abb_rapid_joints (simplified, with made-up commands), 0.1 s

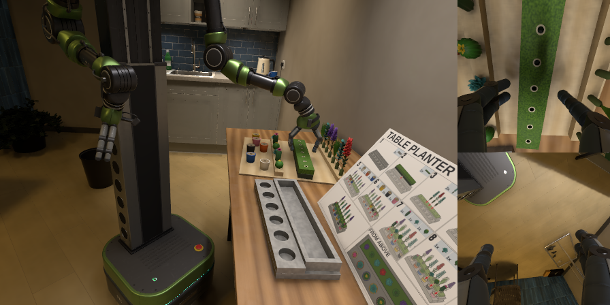R joints -2 -41 117 1 -107 34, 137 -267 119, 7 -35 -93, 89 -40 22, 126, tips 0 -75 146, 12 74 147, -12 74 147. L joints 21 3 76 -11 -40 -163, 498 397 70, 0 0 -100, 85 53 0, 76, tips 0 48 146, 12 -45 147, -12 -45 147. Torso joints 828. Base. Camera 891 -566 453, -59 71 -40, 75 66 6
T_ROB_R: MoveAbsJ [-2.2,-41.2,117.0,0.6,-106.9,34.4], v10, fine, tool0;
T_ROB_R: g_MoveTo 126.1;
T_ROB_R: Set_thumb [0.0,-74.9,145.6];
T_ROB_R: Set_index [11.5,73.7,146.7];
T_ROB_R: Set_middle [-11.5,73.7,146.7];
T_ROB_L: MoveAbsJ [21.2,2.6,76.1,-11.0,-39.7,-162.9], v10, fine, tool0;
T_ROB_L: g_MoveTo 75.8;
T_ROB_L: Set_thumb [0.0,47.5,146.0];
T_ROB_L: Set_index [11.5,-45.4,146.9];
T_ROB_L: Set_middle [-11.5,-45.3,146.9];
Set_torso [828.3];
Set_base [0.0,0.0,0.0];

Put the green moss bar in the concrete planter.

T_ROB_R: Set_index [11.5,73.6,146.8];
T_ROB_R: Set_middle [-11.5,73.6,146.8];
T_ROB_L: MoveAbsJ [21.1,3.6,71.5,-12.0,-36.0,-161.5], v200, fine, tool0;
T_ROB_L: g_MoveTo 68.3;
T_ROB_L: Set_thumb [0.0,44.2,146.0];
T_ROB_L: Set_index [11.5,-40.4,146.9];
T_ROB_L: Set_middle [-11.5,-40.3,147.0];
Set_base [0.1,-0.1,0.0];
